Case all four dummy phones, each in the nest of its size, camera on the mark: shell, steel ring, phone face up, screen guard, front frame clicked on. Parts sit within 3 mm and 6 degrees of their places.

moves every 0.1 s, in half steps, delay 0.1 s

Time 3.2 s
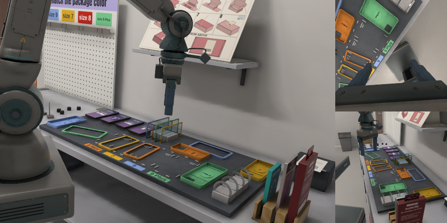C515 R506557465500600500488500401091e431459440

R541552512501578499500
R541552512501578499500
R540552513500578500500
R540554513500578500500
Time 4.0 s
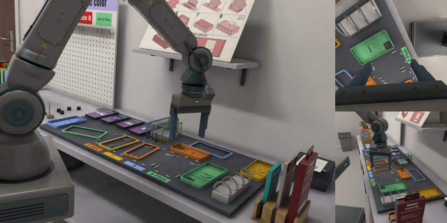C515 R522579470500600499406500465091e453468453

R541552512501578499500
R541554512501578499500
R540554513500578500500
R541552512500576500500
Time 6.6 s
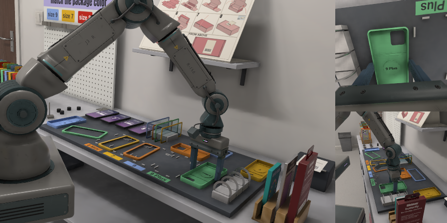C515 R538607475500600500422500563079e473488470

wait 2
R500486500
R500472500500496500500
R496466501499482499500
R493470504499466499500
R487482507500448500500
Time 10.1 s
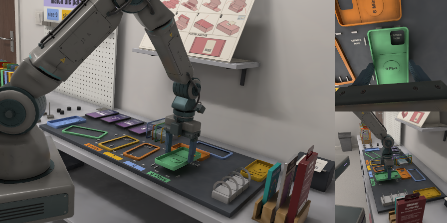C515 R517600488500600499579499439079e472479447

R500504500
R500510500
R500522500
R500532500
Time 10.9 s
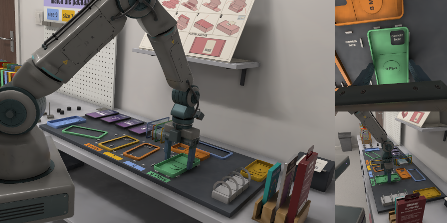C515 R517607488500600500579499438079e475482449

hold
hold
hold
R501486499
R504470493501500499500
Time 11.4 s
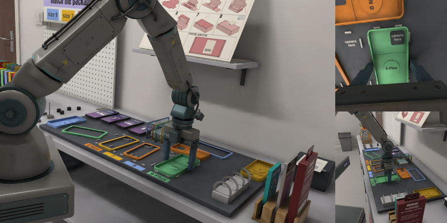C515 R517607488500600499579499438087e475481448

R515454473508500494500
R526450447517500488493
R544452417524500481500
R553456399529500478495
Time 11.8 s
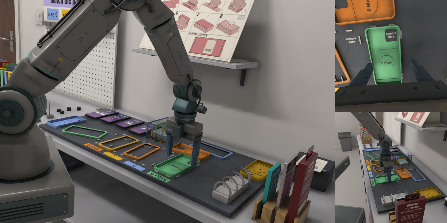C515 R521598481506600507579500438080e469475437

R560456386532500475500e462482380
R563456380533500474495e461490379
R560462386535500472500e467504376
R555474394535500472496e475524365
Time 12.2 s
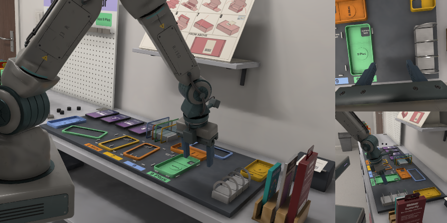C515 R533589459522593528579500438070e462473413

R546504409533500474500e490554349
R538532426529500475500e504584340
R526542450521500481500
R518534470514500488500
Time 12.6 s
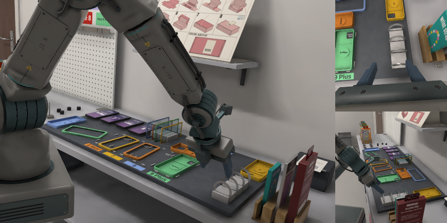C515 R541591441537580547579500438066e461486384

R508518489
R503508494501500499500
hold
hold
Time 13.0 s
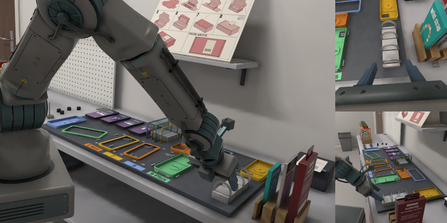C515 R543595439540577550579500438066e462491379

hold
R500504503
R501510504
R503520506
R506530506
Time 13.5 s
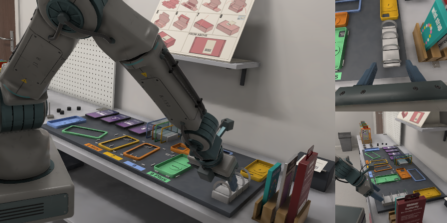C515 R543597439540577550579500439066e463492379

R506536506
R504536507
R503524506
R503514503
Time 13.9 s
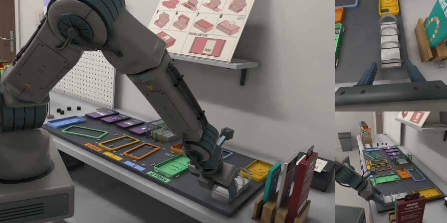C515 R544603441540577551579500439066e467497378

hold
R500502500
hold
R500500500500500500486
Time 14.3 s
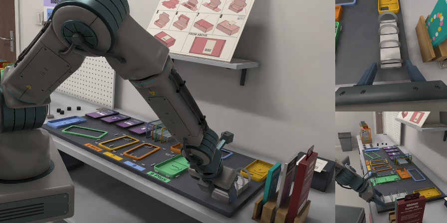C515 R544604441540577550579500439066e468497378

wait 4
R500500500500500500497
hold
hold
R499488501
R497472503499498501500
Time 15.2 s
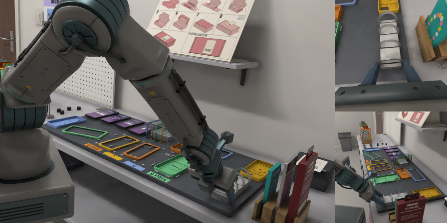C515 R544604441540577550579500438054e468497378

R492450511492488506500
R485438524482478513500
R475452543469466518500
R467474557459456522500
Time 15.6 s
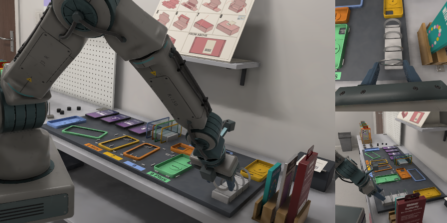C515 R542594444530583547585500447054e466484393

R462492563452448521500
R460496562449446518500
R460498562446448512500
R461500560446448507500
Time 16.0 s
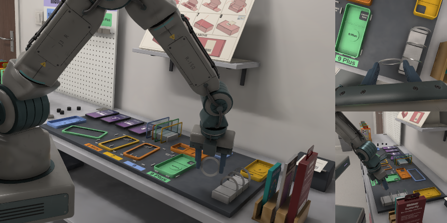C515 R535592456506597524598499480054e470477420

R460500562445448502500
R460500562446448498500
R462500563448448494500
R461502560447446488500
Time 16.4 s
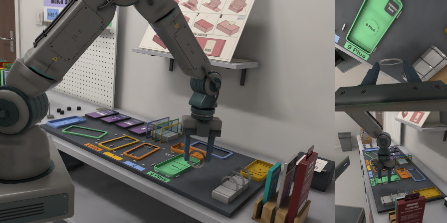C515 R527592468503599488599499516054e469476442

R467504552449446484500
R472508543452446478500
R478518534453448474500
R481526531457448470500
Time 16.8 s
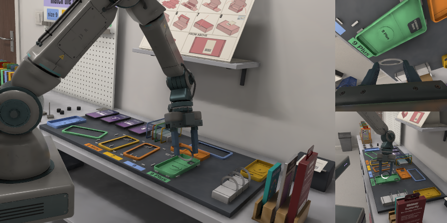C515 R520593479529585457584500555054e465477461

R482532530461452468500e486528584
R483532526468456469500
R488524519480470478500
R493512513490482487500
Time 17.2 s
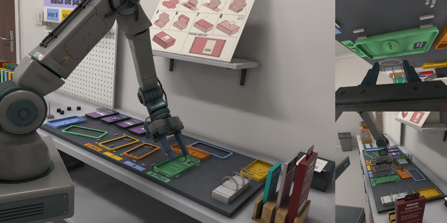C515 R517599484556568452565500576054e462483476

R499504504496492496500
R500502500
hold
hold
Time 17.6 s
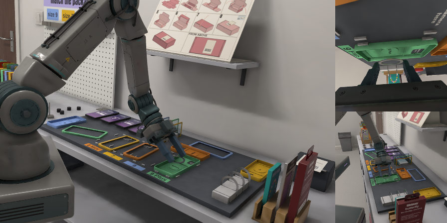C515 R517600485561564453561500579054e462484477

hold
R500504500
R500510500
R500520500
R500526500501500501500
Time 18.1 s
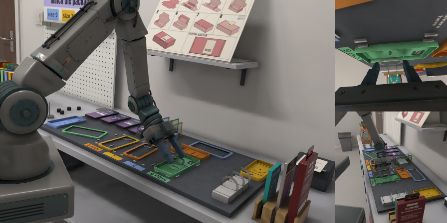C515 R517602485560565453561500579054e463485478

R500524500
R500516500
hold
R500502500501500501507
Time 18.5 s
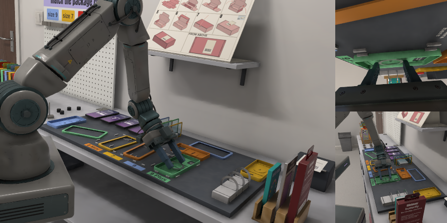C515 R517606485560565454561500579054e465487480

hold
hold
hold
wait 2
R499486501
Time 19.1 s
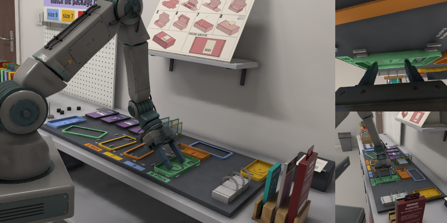C515 R517606485560566454561500579061e465487479

R496474504500502500500
R480466514503508503500
R462468530506516508505
R436476552510524513500
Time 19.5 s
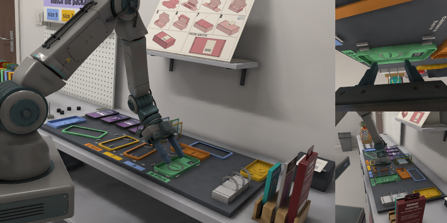C515 R513600488556568452565500576066e461483477

R414488569516532515506
R400496587520538517500
R396496597520540517506
R400498609521540515500
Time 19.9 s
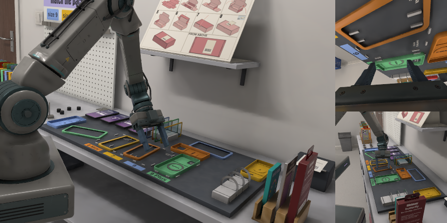C515 R492598507533580451583499555078e458483480

R407500619523540514507e503524531
R420500623526540514500
R431500620526540511500
R437502617527540509500
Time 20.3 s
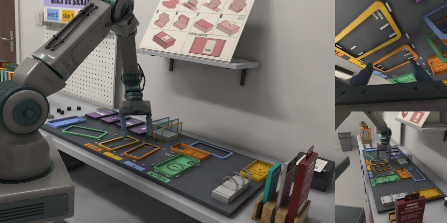C515 R476598531514590459595499530085e458488487

R437502617527540507500
R440500617527540507500
R440500617527540504500
R440502617527540501500
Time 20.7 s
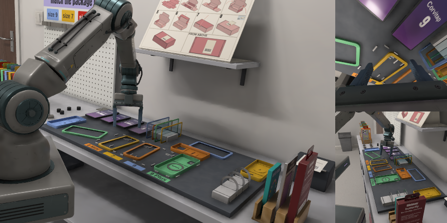C515 R465598552502596472600500506085e456494495

R438502616528540499500
R438500616528540497500
R440500617528540494500
R438500616527538492500
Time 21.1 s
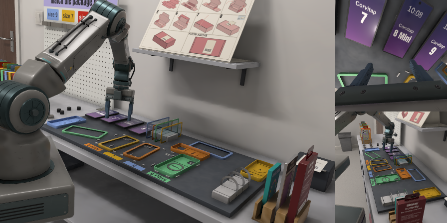C515 R451598578499600493597499475085e449498503

R438500616527538492500
R440500617527540490500
R441500616525540488500e437542548
R444502607522536488500
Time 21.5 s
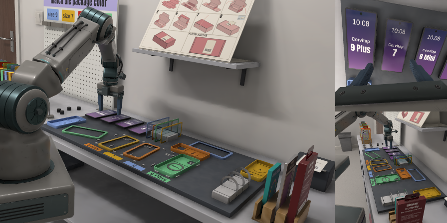C515 R439598601506599510586499450085e437506513

R454500591520530488500
R467500563514520491500
R482500536508512494500
R497500514
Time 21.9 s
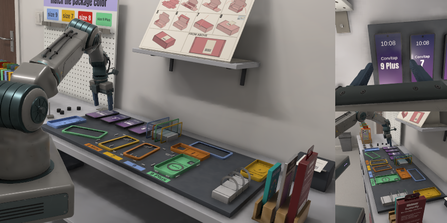C515 R433598612513598516579500439085e427514519

hold
R501500499501500499500
hold
hold
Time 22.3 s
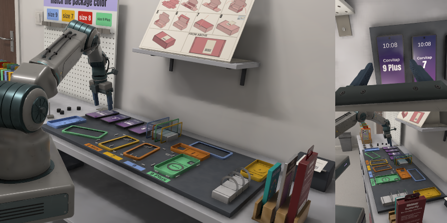C515 R433598613514598517579500438085e427514519

hold
R500506500
R500512500
R500526500
R500536500
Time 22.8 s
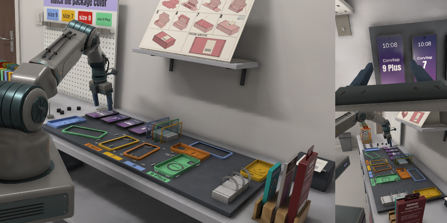C515 R433599613513598517579500438085e427515520

R500532500
R500522500
hold
hold
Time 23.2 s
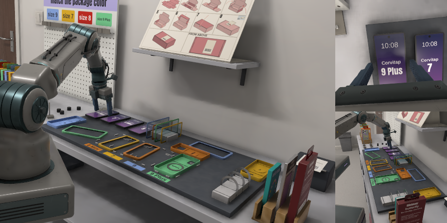C515 R433605613513598517579500438085e427517521

hold
R501500499500500500485
hold
hold
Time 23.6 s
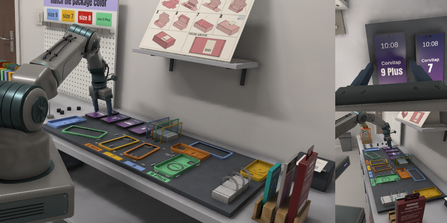C515 R433605613514598517579500438073e427517521

hold
hold
R500498500500500500496
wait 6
R500484497
R501472493
R508468474
